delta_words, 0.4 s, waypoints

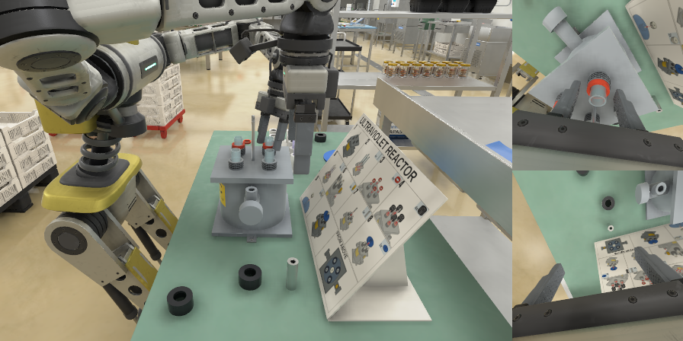R 62 192 452, 0 100 0, 3 0 100, 110. L 35 326 799, -20 97 -16, 62 0 -78, 53. Base. Camera 523, 0 45 89, 100 -1 0

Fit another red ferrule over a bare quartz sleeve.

R right 0 L up 20 B500500500
